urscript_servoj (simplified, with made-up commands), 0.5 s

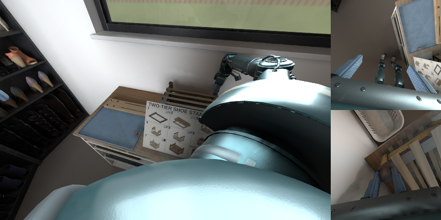R joints 54 82 -71 43 -80 75 128, 312 -737 207, 0 0 -100, -19 98 0, 28. L joints 122 28 -108 73 117 -96 42, 526 170 496, 0 0 -100, 0 -100 0, 110. Torso joints 486. Base. Head -42 47. Camera 88 -53 674, 51 -46 -73, -67 -74 0
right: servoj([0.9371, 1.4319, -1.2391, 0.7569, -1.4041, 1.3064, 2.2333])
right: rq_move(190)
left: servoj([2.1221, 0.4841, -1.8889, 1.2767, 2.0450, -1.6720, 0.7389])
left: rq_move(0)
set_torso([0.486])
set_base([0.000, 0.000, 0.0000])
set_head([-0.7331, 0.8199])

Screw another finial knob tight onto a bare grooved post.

right: servoj([1.0000, 1.4372, -1.3275, 0.7635, -1.3806, 1.2934, 2.8828])
right: rq_move(155)
